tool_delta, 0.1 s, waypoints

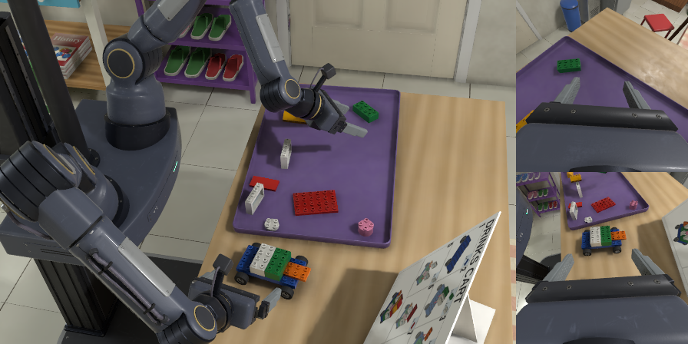R -91 973 688, 33 57 75, 92 0 -40, 110. L 150 1001 1159, 73 63 28, 36 0 -93, 82. Base. Camera 1093, -5 71 71, 100 7 0

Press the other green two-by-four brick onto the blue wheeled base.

R500500500 L511477518506503495500 B500500500
